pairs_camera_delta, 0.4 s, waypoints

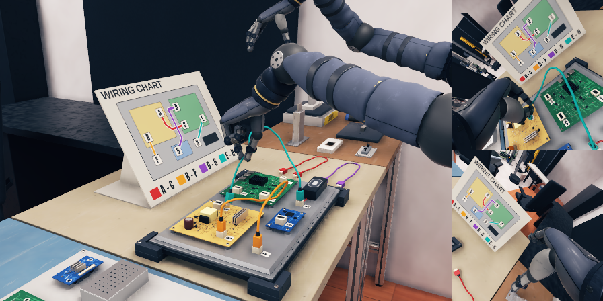R 128 -302 1212, 0 95 31, -96 -8 27, 96, tips 15 -12 123, 21 106 124, 4 106 125, -13 107 122, -28 104 102. L 38 9 868, 0 95 30, 82 17 -54, 0, tips 15 -40 124, 16 -55 125, 7 -45 64, -10 -43 58, -22 -41 52. Camera 425, 0 -95 -31

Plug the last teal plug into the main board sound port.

R: position x=+0 y=+0 z=+0 | L: position x=+21 y=+22 z=+36 thumb thumb_x=+0 thumb_y=-3 thumb_z=-1 index index_x=+1 index_y=+6 index_z=-2 middle middle_x=+0 middle_y=+0 middle_z=+1 ring ring_x=+0 ring_y=+0 ring_z=+0 little little_x=+0 little_y=+0 little_z=+0
